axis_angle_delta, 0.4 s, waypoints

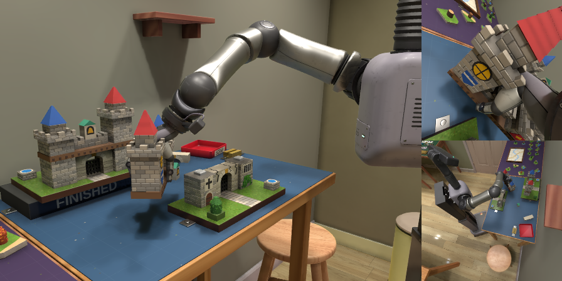R 547 67 103, -1 -3 -100, 99 16 -2, 50, tips 12 8 105, 18 71 105, 4 71 105, -11 70 102. Base. Camera 344 741 352, 12 -96 -24, -99 -12 0

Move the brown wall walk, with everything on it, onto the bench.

position: 2.2 2.6 -7.3; rotation: 0.05 -0.07 1.00 7.6; gripper: 3.5; thumb: 0.3 3.7 -1.0; index: -0.1 -2.2 -0.3; middle: -0.1 -1.1 -0.2; ring: 0.0 -0.6 -0.1
base: 0.0 0.0 0.0
